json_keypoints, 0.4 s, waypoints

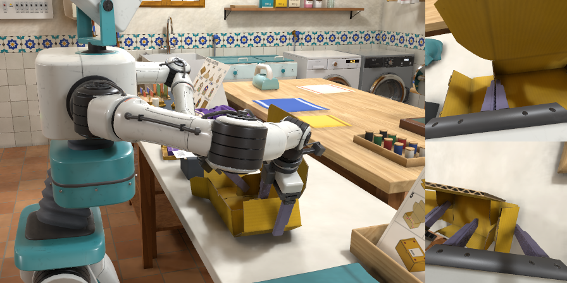R 456 -166 66, 1 40 -92, -2 -92 -40, 102. L 481 85 36, 68 0 -73, 0 -100 0, 2. Base. Camera 1 -1149 578, 28 91 -29, 96 -29 1
{"right": {"points": [454.8, -213.2, 176.0, 457.1, -109.9, 89.8, 454.5, -221.6, 41.7]}, "left": {"points": [399.1, 85.3, 124.2, 481.0, 74.1, 36.5, 481.0, 96.4, 36.5]}, "base": [0.0, 0.0, 0.000]}

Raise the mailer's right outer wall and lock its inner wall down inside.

{"right": {"points": [455.2, -220.2, 194.4, 457.4, -99.2, 137.6, 456.4, -191.1, 64.0]}, "left": {"points": [399.9, 84.2, 123.4, 480.4, 73.4, 34.4, 480.6, 93.4, 34.4]}, "base": [-0.4, 0.1, 0.000]}
